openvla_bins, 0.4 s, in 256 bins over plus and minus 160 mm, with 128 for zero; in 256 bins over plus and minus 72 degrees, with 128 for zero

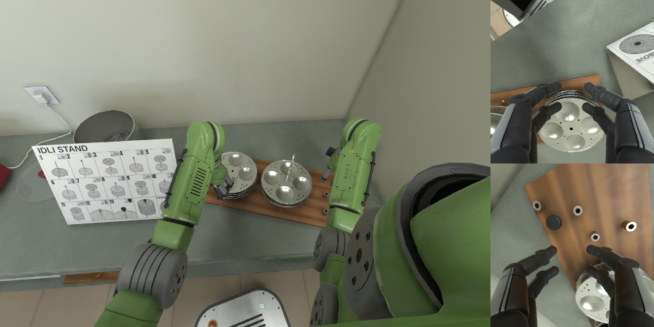R 309 35 825, 3 44 90, -53 77 -36, 44, tips 18 -30 147, 18 30 147, -18 30 146, -18 -30 147. L -100 88 763, -1 60 80, -91 -34 24, 33, tips 18 25 146, 18 -24 147, -18 -24 146, -18 25 147. Base. Camera 806, 0 -57 -82

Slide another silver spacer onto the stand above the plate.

138 138 123 132 141 154 88 128 128 128 128 128 128 128 128 128 128 128 128 128 128 128 128 128 128 68 128 128 128 128 128 128 128 128 128 128 128 128 128 128 128
